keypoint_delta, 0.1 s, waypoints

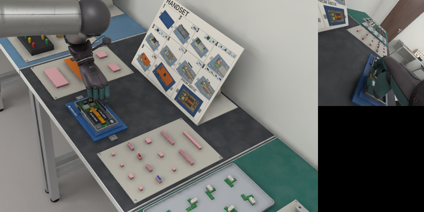R -130 948 1133, 8 99 -12, 57 -15 -81, 7, tips 17 30 107, 18 61 109, 6 44 72, -10 40 64, -21 39 58. Base. Camera 979, 5 64 76, 100 -7 0

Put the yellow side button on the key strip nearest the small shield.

R500504501500500499495502506t500501499i500497498m500500500r500500500l500500500 B500500500
